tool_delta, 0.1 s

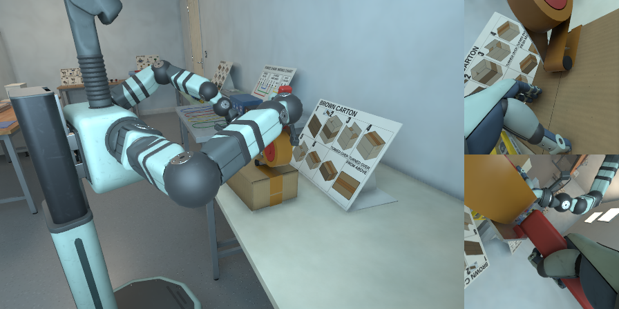R 163 180 808, 67 11 73, -74 0 68, 0, tips 31 50 88, 16 27 65, 5 26 63, -7 22 60. L 52 388 945, 2 100 0, -97 2 24, 81, tips 13 9 103, 18 -89 104, 3 -90 105, -11 -90 102. Base. Camera 1282, -2 38 93, 100 5 0

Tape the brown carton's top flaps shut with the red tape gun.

R504500502500501499500t498511492i501510481m500512482r499512480 L500505504497500500500t500497501i500499500m500500501 B500500500
